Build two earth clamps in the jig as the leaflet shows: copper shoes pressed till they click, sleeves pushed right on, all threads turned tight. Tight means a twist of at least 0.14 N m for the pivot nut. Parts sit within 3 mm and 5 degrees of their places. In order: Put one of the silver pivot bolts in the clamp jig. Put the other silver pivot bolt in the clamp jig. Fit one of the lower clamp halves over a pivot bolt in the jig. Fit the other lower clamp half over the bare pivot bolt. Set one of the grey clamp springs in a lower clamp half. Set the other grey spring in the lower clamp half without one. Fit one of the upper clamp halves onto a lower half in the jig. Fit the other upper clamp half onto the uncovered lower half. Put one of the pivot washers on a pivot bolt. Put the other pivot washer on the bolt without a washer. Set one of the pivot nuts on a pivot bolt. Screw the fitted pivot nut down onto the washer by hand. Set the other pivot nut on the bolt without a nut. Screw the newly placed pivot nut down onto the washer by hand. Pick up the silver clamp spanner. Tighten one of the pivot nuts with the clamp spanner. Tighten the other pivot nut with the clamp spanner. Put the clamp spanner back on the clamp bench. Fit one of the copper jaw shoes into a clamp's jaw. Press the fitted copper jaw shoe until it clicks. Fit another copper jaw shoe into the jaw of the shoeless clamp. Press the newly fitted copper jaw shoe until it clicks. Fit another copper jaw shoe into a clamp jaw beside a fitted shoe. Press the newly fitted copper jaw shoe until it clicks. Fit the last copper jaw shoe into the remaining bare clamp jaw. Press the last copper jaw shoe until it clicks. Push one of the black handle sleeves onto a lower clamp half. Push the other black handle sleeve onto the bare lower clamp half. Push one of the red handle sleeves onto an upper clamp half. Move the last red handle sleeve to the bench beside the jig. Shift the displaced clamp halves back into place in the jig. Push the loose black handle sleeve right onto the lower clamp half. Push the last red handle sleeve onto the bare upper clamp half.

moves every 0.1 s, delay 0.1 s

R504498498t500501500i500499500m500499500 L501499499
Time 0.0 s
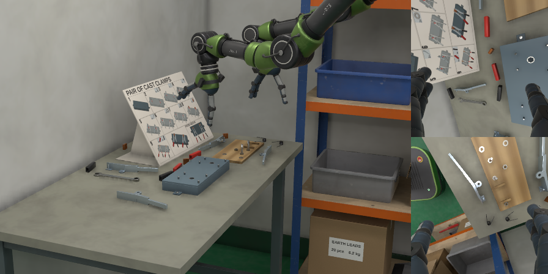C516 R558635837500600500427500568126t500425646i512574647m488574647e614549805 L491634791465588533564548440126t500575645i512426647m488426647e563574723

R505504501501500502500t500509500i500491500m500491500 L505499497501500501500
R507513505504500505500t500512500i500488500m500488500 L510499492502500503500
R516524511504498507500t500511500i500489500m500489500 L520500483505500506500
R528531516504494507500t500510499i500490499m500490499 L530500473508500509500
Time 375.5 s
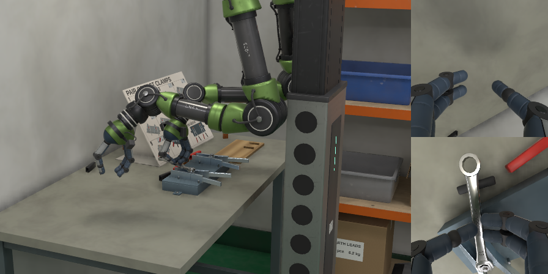C516 R474674760498600496577504563004t500489629i512510631m488510631e574612784 L429658699475597505413480454034t500526646i512475647m488475647e537609671

R512499507500520500500
R511499506500519501500
R509499505500515501500
R506499502500509501500
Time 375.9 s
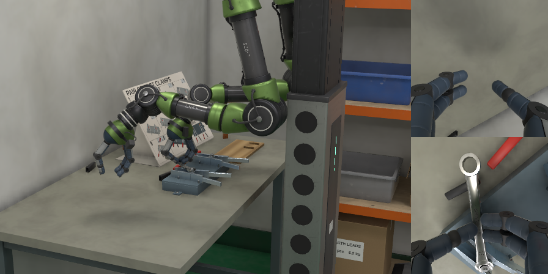C516 R477674762497600497588505547004t500489629i512510631m488510631e580611786 L429658699475597505413480454034t500526646i512475647m488475647e537609671

R503499501500505500500
hold
hold
hold
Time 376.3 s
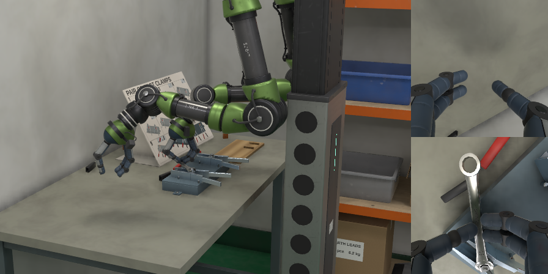C516 R478674763497600497590505543004t500489629i512510631m488510631e581611786 L429658699475597505413480454034t500526646i512475647m488475647e537609671

R500500499500500500500
R500500499500499500500
R499500499500498500500
hold
R499499500
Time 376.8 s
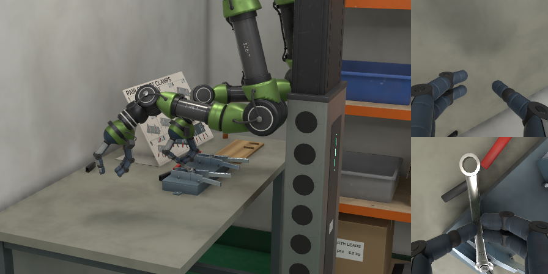C516 R478674763497600497589505545004t500489629i512510631m488510631e580611786 L429658699475597505413480454034t500526646i512475647m488475647e537609671

R498499501
R497499502
R496499504
R495499505
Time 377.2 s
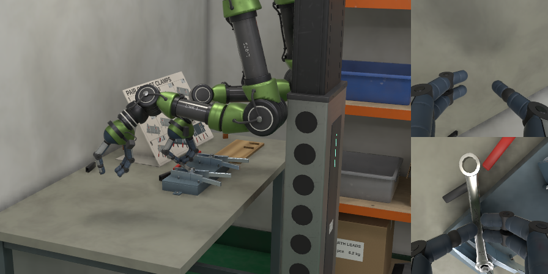C516 R477674763497600497589505545004t500489629i512510631m488510631e580611785 L429658699475597505413480454034t500526646i512475647m488475647e537609671

R494499506
R494499505
R495498505
R496496504
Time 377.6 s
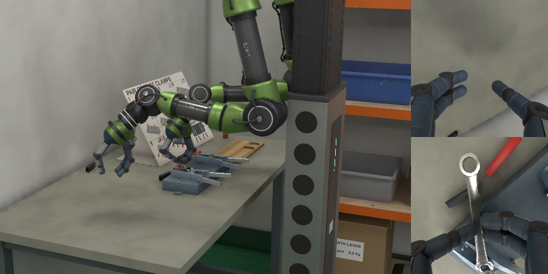C516 R475674765497600496589505545004t500489629i512510631m488510631e578611784 L429658699475597505413480454034t500526646i512475647m488475647e537609671

R498494503500499500500
R498488499501496500500
R497483495501491500500
R494482488500483499500
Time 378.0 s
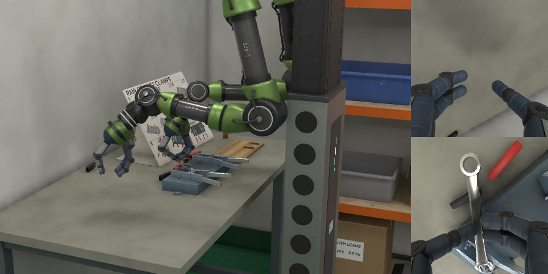C516 R474670765497600497586504551004t500489629i512510631m488510631e577612784 L429658699475597505413480454034t500526646i512475647m488475647e537609671

R490485482500476498500
R487490478499470498500
R487494476499467498500
R487497476499466498500
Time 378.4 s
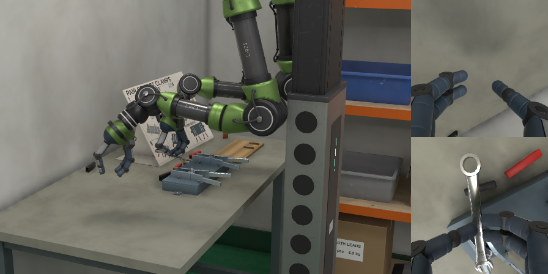C516 R470667759500600496568503574004t500489629i512510631m488510631e568613783 L429658699475597505413480454034t500526646i512475647m488475647e537609671

R487498475499466499500
R488500476500467500500
R489503476500467501500
R489507476500468501500
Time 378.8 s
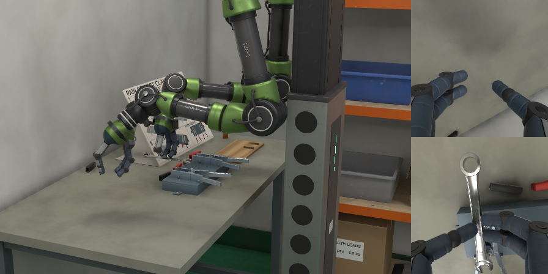C516 R465667750502600497534502594004t500489629i512510631m488510631e556614782 L428658699475597505413480454034t500526646i512475647m488475647e537609671

R490510478499471501500
R492514483499478500500
R496515490499486500500
R499511495500493500500
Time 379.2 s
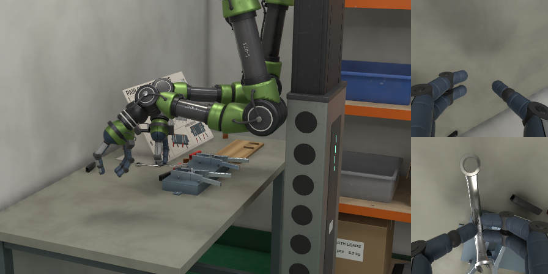C516 R462672744502600497504503600004t500489629i512510631m488510631e546613780 L428658699475597505413480454034t500526646i512475647m488475647e537609671

R500505498
hold
hold
R502501501499499500500
R504502501499499501500
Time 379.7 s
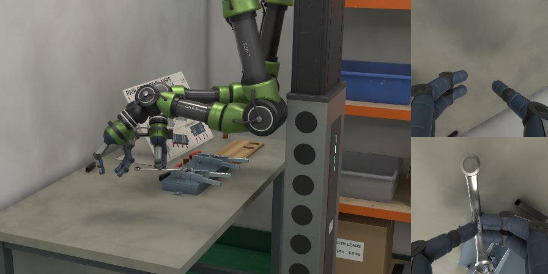C516 R462673744502600497503503600004t500489629i512510631m488510631e546613780 L428658699475597505413480454034t500526646i512475647m488475647e538609671

R505502501499498501500
R506502500
R506501500
R506500501
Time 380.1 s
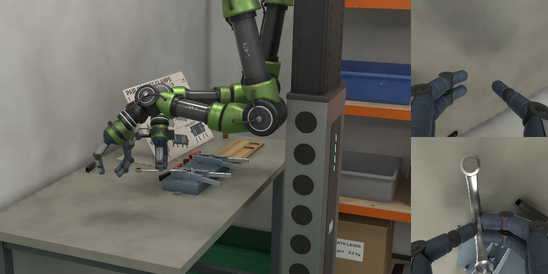C516 R463674744501600496501504600004t500489629i512510631m488510631e547613780 L428658699475597505413480454034t500526646i512475647m488475647e538609671

R507499501
R507499502
R508499502
R508500502
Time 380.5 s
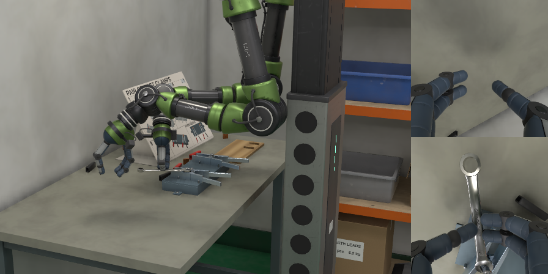C516 R465674744501600496501504600004t500489629i512510631m488510631e549613781 L428658699475597505413480454034t500526646i512475647m488475647e537609671

R507500502
R505500501
hold
hold
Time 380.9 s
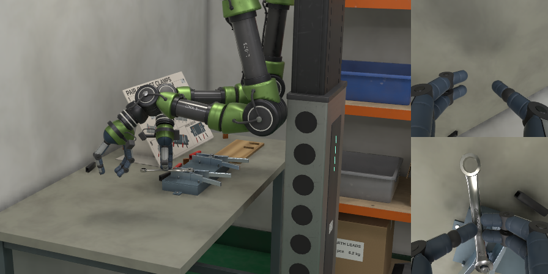C516 R467674745501600496501504600004t500489629i512510631m488510631e551613781 L428658699475597505413480454034t500526646i512475647m488475647e537609671

R502499500
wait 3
R501500503500503500500
R501500506500508500500
R502499510500515500500
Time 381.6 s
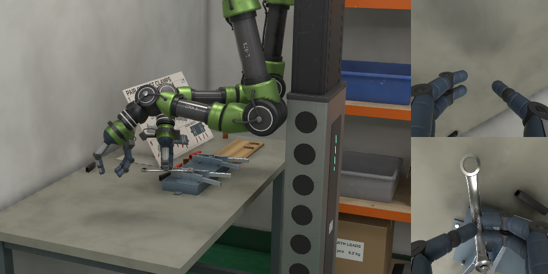C516 R467674745501600496503504600004t500489629i512510631m488510631e552613781 L428658699475597505413480454034t500526646i512475647m488475647e537609671

R502499513500519500500
R503499513500519500500
R503499510500515500500
R502499506500509500500
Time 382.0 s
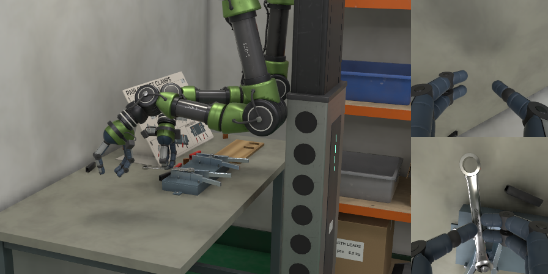C516 R468674749501600496523504597004t500489629i512510631m488510631e557614782 L428658699475597505413480454034t500526646i512475647m488475647e537609671

hold
hold
hold
R502499503500504500500
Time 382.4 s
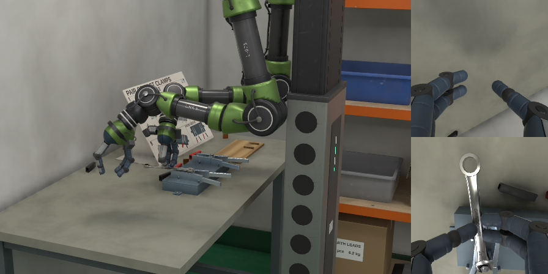C516 R468674750501600496528504596004t500489629i512510631m488510631e558614782 L428658699475597505413480454034t500526646i512475647m488475647e537609671

R503499505500508500500
R504499510500515500500
R506499512500519500500
R506499512500519500500
